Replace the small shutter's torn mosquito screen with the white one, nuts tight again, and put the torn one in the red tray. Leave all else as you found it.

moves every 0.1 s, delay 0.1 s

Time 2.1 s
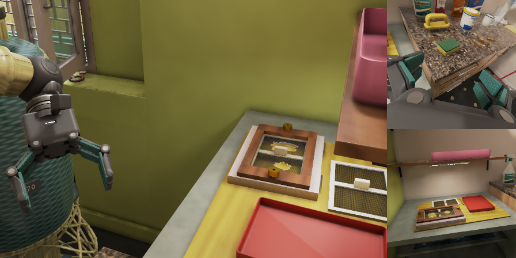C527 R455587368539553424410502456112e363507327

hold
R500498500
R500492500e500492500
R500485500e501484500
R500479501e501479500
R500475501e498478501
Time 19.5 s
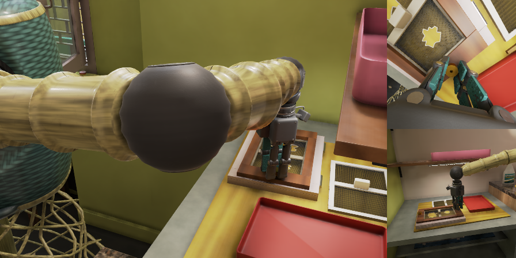C527 R551623446500600500528500404023e498540341

R500500500500447500500
R500500501500447500500e501507499
R500500501500447500500
R500500501500448500500e500508497
R499500501500448500500
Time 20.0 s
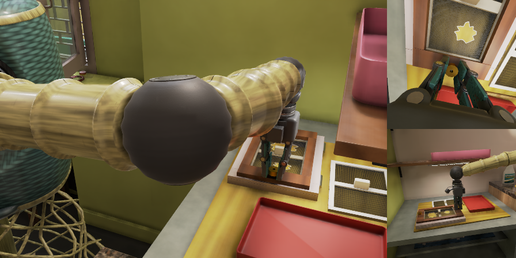C527 R551623446500600500595500470023e498544340

R499500500500447500500
R499500501500447500500e501505500
R499500501500447500500
R499500501500447500500e501507499
R499500500500447500500
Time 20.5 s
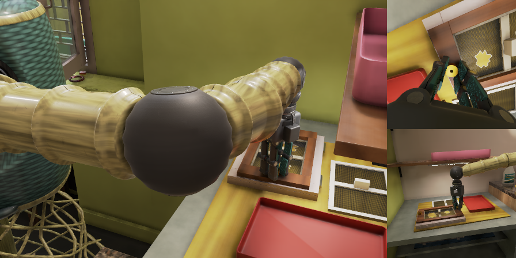C527 R551623446500600500571500570023e498547339

R499500500500448500500
R499500500500448500500e500505499
R499500500500447500500
R499500500500447500500e501507500
R499500500500448500500
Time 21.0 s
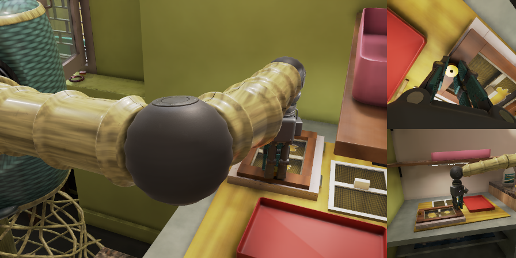C527 R551623446500600500491500600023e498549338

R499500500500448500500
R499500500500448500500e500505499
R499500500500463500500
R499500500500483500500
hold
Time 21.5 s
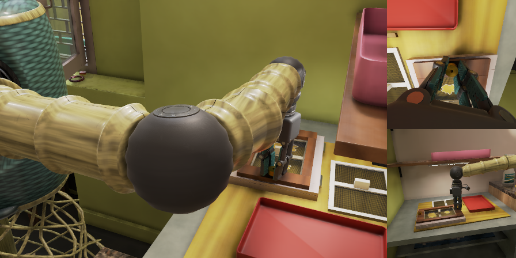C527 R551623446500600500422500562023e499552338

hold
R499500500500501500513
hold
hold
hold
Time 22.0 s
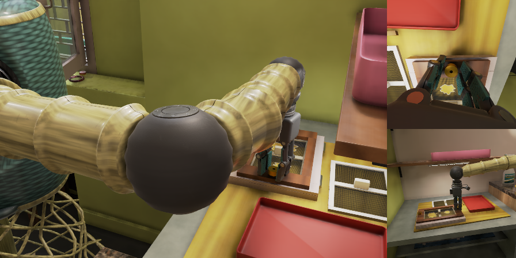C527 R551623446500600500421500561036e498552338

hold
R500500501500515500500
R500500501500537500500
R500499501500549500500e500496501
R500499500500552500500
R500499500500552500500e500497501
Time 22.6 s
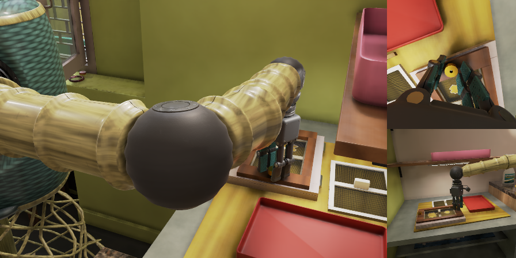C527 R551623446500600500464500593036e498550338

R500500501500553500500
R500500500500553500500
R500500500500553500500e500496501
R499499500500552500500
R500500500500552500500
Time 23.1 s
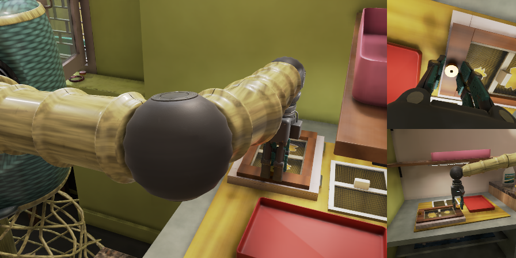C527 R551623446500600500558500582036e498548339

R500499500500552500500e499496500
R500500500500552500500
R500500500500553500500
R500499501500553500500e500495501
R499499501500552500500
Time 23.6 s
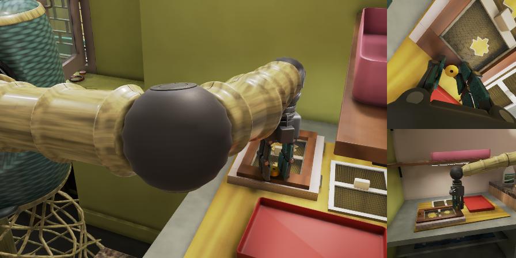C527 R551623446500600500600500497036e498545339

R499500500500552500500
R500500500500553499500
R500499501500553500500e499496500
R500499501500552500500
R500500500500552500500
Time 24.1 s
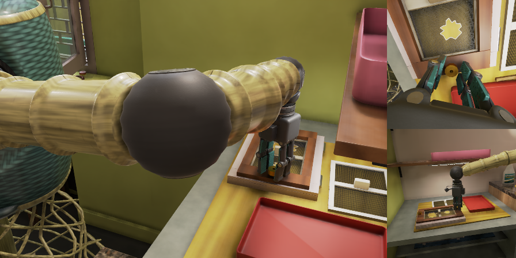C527 R551623446500600500553500415036e498542340

R500500500500552500500
R499500501500553500500e500495502
R500499501500552500500
R500499500500552500500
R500499500500552500500
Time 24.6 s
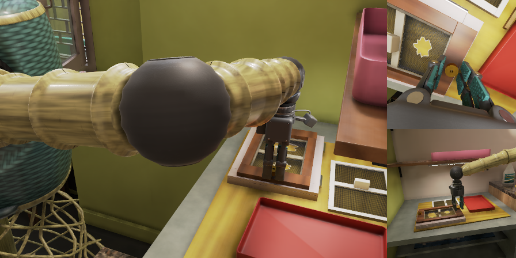C527 R551623446500600500469500405036e498538341

R499500501500553500500e500494503
R500500501500553500500
R500500500500552500500
R500499500500552500500e499492503
R499499501500544500500
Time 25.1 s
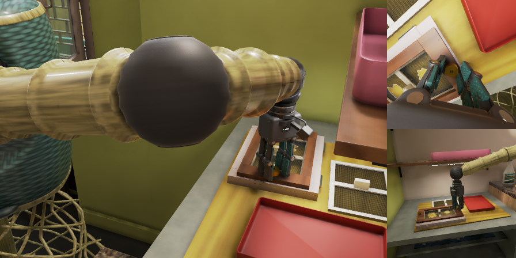C527 R551623446500600500404500473036e497534343

R500500500500524500500
hold
R500500501500501500500
R500500501500500500477
hold
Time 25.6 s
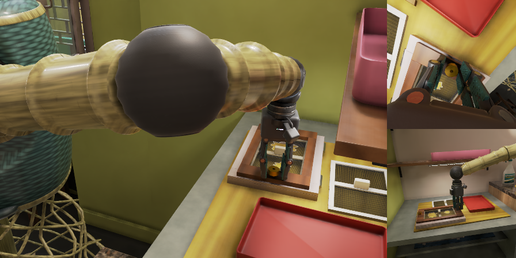C527 R551623446500600500401500514036e497532343

hold
hold
hold
hold
R499499500500492500500
R499499500500472500500
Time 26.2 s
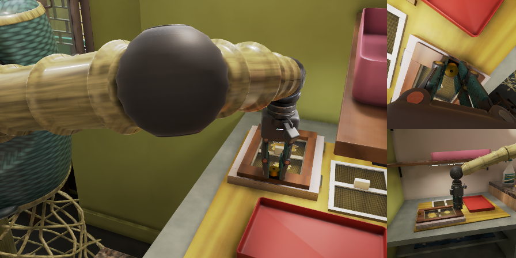C527 R551623446500600500401500514025e497532343

R499499500499455500500e501509496
R500499500500449500500
R500499500500448500500
R500499500500447500500
R500499500500447500500e500509496
